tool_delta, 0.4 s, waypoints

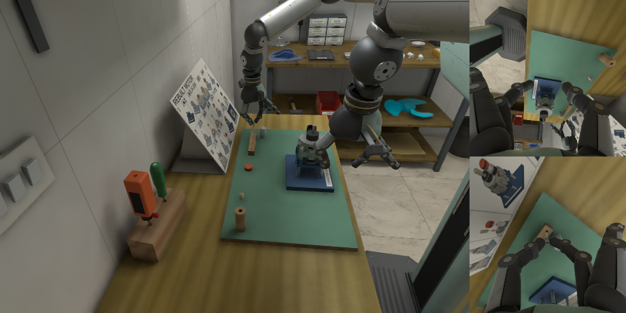R 52 531 984, 3 100 2, 84 -3 54, 6, tips 0 -14 145, 23 96 135, 0 10 147, -23 99 132. L 214 380 503, 0 98 18, -100 0 0, 46, tips 0 33 145, 23 -102 130, 0 -31 146, -23 -102 130. Base. Camera 1459, -2 58 82, 100 4 0

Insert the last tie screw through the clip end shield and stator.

R381503427499501469497t500501500i500504496m500498499r500500500 L500500500500500500501t500501500i500498499m500500500r500498499 B500500500
